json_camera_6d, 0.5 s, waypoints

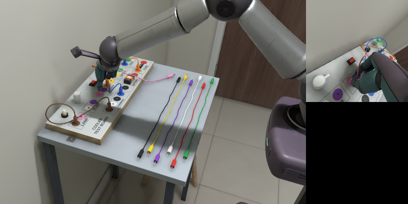R -186 -57 1119, -22 78 59, -10 -62 78, 0, tips 14 36 124, 17 51 125, 6 44 64, -10 41 58, -21 41 52. Base. Camera 1534, 7 -79 -61
{"arm": {"position": [-0.186, -0.057, 1.119], "rotation": [-0.970, -0.113, -0.217, -0.103, -0.617, 0.780], "gripper": 0.000, "thumb": [0.014, 0.036, 0.124], "index": [0.017, 0.051, 0.125], "middle": [0.006, 0.044, 0.064], "ring": [-0.010, 0.041, 0.058], "little": [-0.021, 0.041, 0.052]}, "base": [0.000, 0.000, 0.000]}

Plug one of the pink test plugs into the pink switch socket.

{"arm": {"position": [-0.184, -0.052, 1.121], "rotation": [-0.972, -0.108, -0.211, -0.102, -0.614, 0.783], "gripper": 0.000, "thumb": [0.016, 0.049, 0.120], "index": [0.019, 0.040, 0.122], "middle": [0.006, 0.045, 0.063], "ring": [-0.010, 0.042, 0.056], "little": [-0.021, 0.041, 0.052]}, "base": [-0.001, 0.000, 0.000]}
